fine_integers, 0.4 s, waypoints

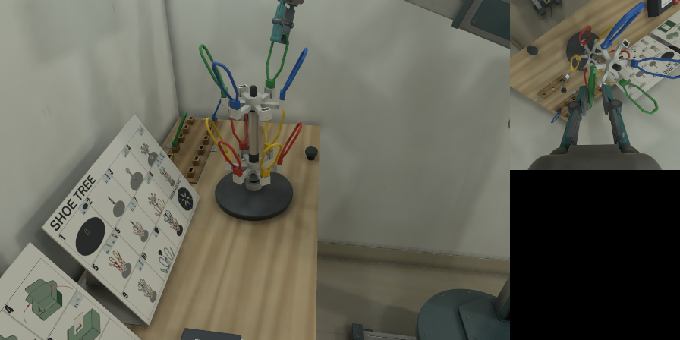R 732 -168 436, 18 33 -93, 44 82 38, 24. Base. Camera 652 834 749, 12 -80 -59, -99 -14 -1
73181,-16759,43570,7352,29051,5670,2408,0,0,0

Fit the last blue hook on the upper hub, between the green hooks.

72972,-17097,44547,7355,29053,5671,2400,-3,-3,0
